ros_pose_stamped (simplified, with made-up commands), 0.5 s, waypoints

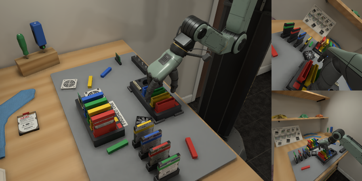R 508 -87 98, 0 -1 -100, 92 -39 0, 65, tips 19 -1 149, 19 114 150, 8 54 82, -14 50 72. Base. Camera 1049 238 649, -58 -48 -65, -64 77 0
pose: {position: {x: 0.5076, y: -0.0874, z: 0.0976}, orientation: {x: 0.833, y: 0.553, z: 0.000, w: 0.003}}
gripper: {position: 0.0652}
thumb: {thumb_x: 0.0186, thumb_y: -0.0007, thumb_z: 0.1486}
index: {index_x: 0.0192, index_y: 0.1136, index_z: 0.1501}
middle: {middle_x: 0.0079, middle_y: 0.0537, middle_z: 0.0822}
ring: {ring_x: -0.0140, ring_y: 0.0505, ring_z: 0.0725}
base: {forward: 0.0000, left: 0.0000, turn_left: 0.000}

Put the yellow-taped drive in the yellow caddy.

pose: {position: {x: 0.6130, y: -0.0571, z: 0.1512}, orientation: {x: 0.833, y: 0.553, z: -0.004, w: -0.005}}
gripper: {position: 0.0658}
thumb: {thumb_x: 0.0187, thumb_y: -0.0022, thumb_z: 0.1485}
index: {index_x: 0.0192, index_y: 0.1146, index_z: 0.1500}
middle: {middle_x: 0.0079, middle_y: 0.0527, middle_z: 0.0898}
ring: {ring_x: -0.0134, ring_y: 0.0481, ring_z: 0.0792}
base: {forward: -0.0003, left: 0.0000, turn_left: 0.000}
